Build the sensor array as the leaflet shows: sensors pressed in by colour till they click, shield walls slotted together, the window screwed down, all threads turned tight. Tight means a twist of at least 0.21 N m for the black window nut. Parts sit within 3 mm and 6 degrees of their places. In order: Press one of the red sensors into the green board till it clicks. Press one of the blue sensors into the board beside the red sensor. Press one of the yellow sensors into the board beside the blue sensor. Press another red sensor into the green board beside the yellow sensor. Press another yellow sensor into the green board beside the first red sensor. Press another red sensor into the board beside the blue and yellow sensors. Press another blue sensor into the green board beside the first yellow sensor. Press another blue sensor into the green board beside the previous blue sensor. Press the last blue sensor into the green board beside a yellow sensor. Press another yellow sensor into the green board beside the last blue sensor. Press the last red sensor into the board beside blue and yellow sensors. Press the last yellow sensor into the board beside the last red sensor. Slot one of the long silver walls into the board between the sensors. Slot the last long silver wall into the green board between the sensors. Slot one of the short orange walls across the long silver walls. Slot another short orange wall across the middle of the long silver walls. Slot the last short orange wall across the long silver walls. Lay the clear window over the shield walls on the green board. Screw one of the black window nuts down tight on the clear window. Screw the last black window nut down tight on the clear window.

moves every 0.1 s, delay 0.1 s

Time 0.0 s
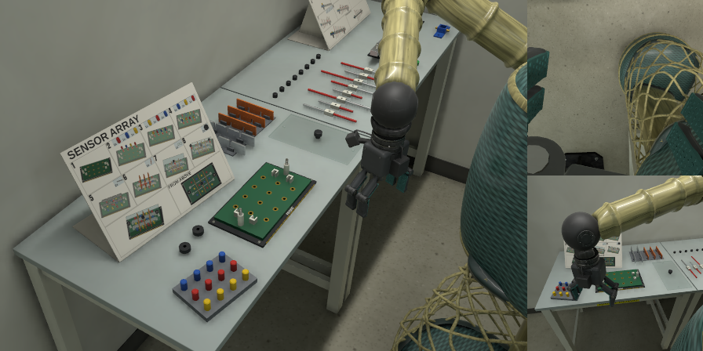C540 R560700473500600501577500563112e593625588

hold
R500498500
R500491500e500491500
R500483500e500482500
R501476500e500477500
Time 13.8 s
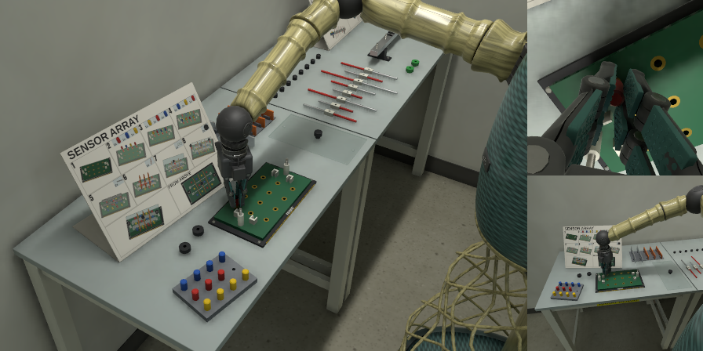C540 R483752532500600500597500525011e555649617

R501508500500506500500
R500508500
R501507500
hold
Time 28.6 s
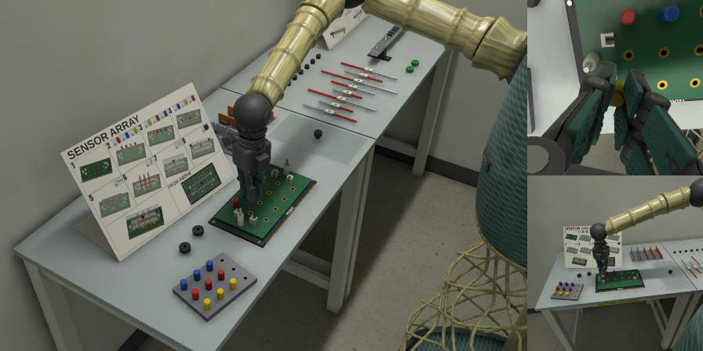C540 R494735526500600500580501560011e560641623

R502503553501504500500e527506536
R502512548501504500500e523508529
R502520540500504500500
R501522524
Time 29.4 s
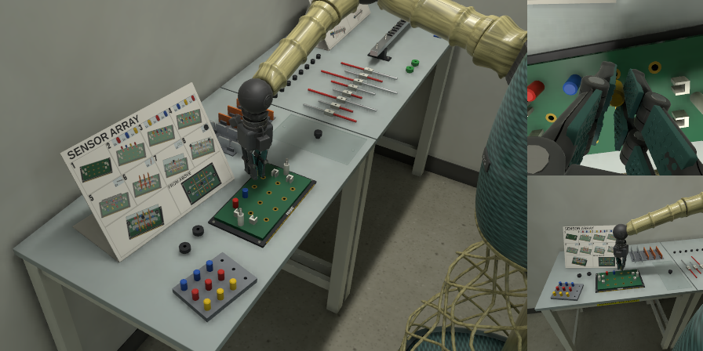C540 R495745552500600500585500553011e571647637

hold
R500506499
R500512499
R500516499500497500500
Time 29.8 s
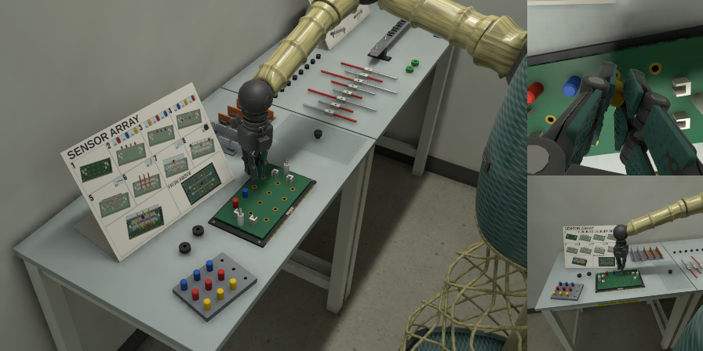C540 R495747552500600500585500553011e570648637

R499514500500494500500
R500511500500489500500
R500507499500485501500
R500506499500484501500
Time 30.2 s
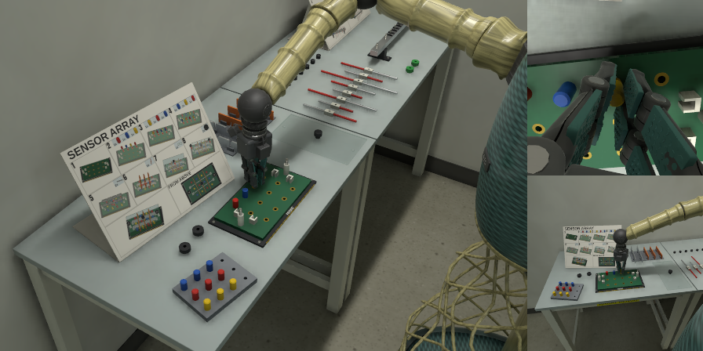C540 R495752552500600500579500561011e570650636

R500506500500486500500
R500506500500491500500
R500508500
R500509500
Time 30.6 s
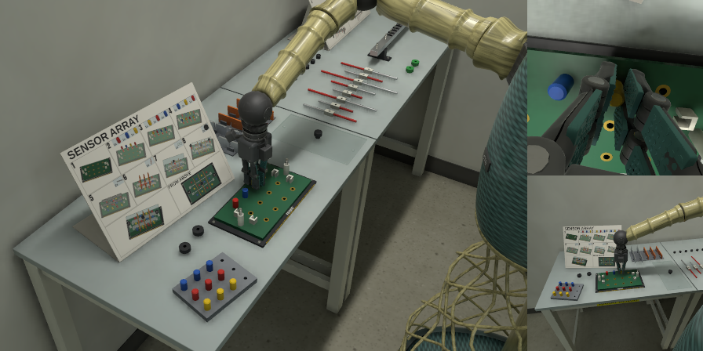C540 R495754552499600500565501576011e569651636

R500508500
R500505500
R500502500
R500500500
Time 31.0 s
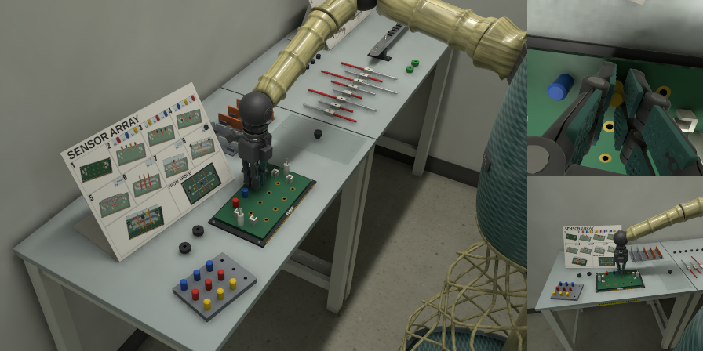C540 R495754552500600500565500576011e569651636

R500497500
hold
hold
R500497500500500500513
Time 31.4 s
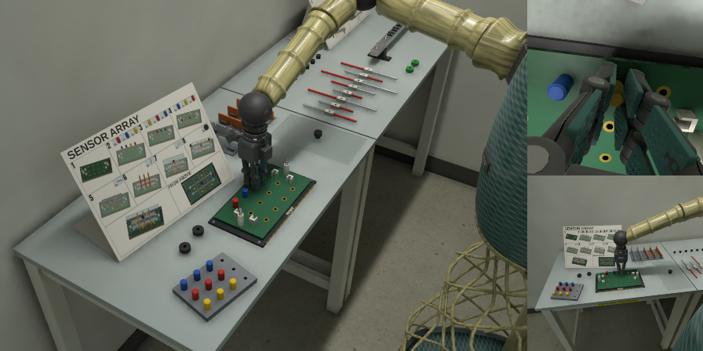C540 R495754552500600500565500576011e569651636

hold
hold
hold
R500496499
R501487499
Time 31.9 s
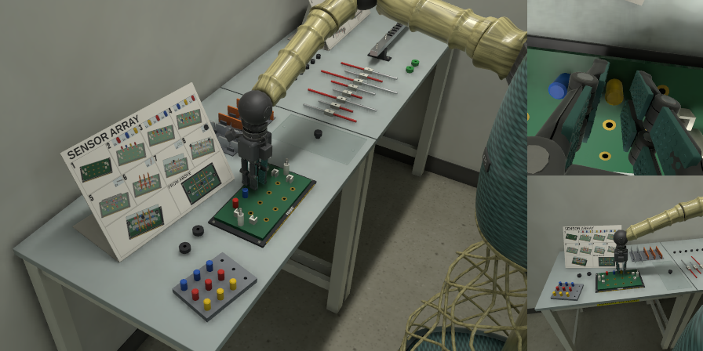C540 R495753552500600500565500576024e570650636

R500475498e504491503
R500465496e504487502
R497464485
R493472468500501499500
